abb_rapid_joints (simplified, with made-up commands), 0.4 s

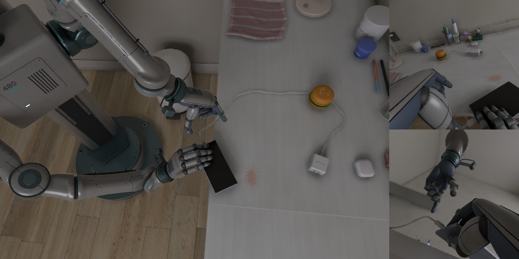R joints 66 -5 69 52 -120 75 -16, 548 280 32, 39 92 -3, 8 -1 100, 4, tips 11 37 122, 25 54 119, 5 57 123, -12 58 119, -27 59 108. L joints 169 -5 -10 126 115 23 -62, 511 319 100, 33 -14 -93, -33 -94 3, 58, tips 15 5 122, 15 -99 120, 6 -36 87, -8 -31 78, -18 -32 70. Torso joints 619. Camera 768 135 766, -37 20 -91, 63 78 -8
T_ROB_R: MoveAbsJ [65.8,-5.3,69.3,52.4,-120.0,75.1,-16.3], v10, fine, tool0;
T_ROB_R: g_MoveTo 3.7;
T_ROB_R: Set_thumb [11.3,36.9,121.6];
T_ROB_R: Set_index [25.1,53.9,119.3];
T_ROB_R: Set_middle [4.9,57.3,123.3];
T_ROB_R: Set_ring [-12.4,58.4,119.4];
T_ROB_R: Set_little [-27.5,59.1,107.8];
T_ROB_L: MoveAbsJ [169.2,-4.9,-9.6,126.5,115.2,22.7,-61.8], v10, fine, tool0;
T_ROB_L: g_MoveTo 58.2;
T_ROB_L: Set_thumb [14.7,5.4,122.2];
T_ROB_L: Set_index [15.1,-99.2,119.8];
T_ROB_L: Set_middle [6.0,-36.3,87.0];
T_ROB_L: Set_ring [-8.4,-31.3,78.2];
T_ROB_L: Set_little [-18.1,-32.1,70.3];
Set_torso [619.0];

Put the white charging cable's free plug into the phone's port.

T_ROB_R: MoveAbsJ [63.9,-8.0,66.6,46.1,-122.6,78.9,-13.3], v80, fine, tool0;
T_ROB_R: g_MoveTo 0.0;
T_ROB_R: Set_thumb [16.8,59.8,111.0];
T_ROB_R: Set_index [20.2,39.7,112.4];
T_ROB_R: Set_middle [4.9,55.7,122.6];
T_ROB_R: Set_ring [-12.3,57.3,119.0];
T_ROB_R: Set_little [-27.7,59.7,107.7];
T_ROB_L: MoveAbsJ [169.2,-5.0,-9.6,126.5,115.2,22.7,-61.8], v10, fine, tool0;
T_ROB_L: g_MoveTo 57.7;
T_ROB_L: Set_thumb [14.9,4.6,122.0];
T_ROB_L: Set_index [15.5,-99.3,119.5];
T_ROB_L: Set_ring [-8.4,-31.0,77.4];
T_ROB_L: Set_little [-17.7,-32.2,70.0];
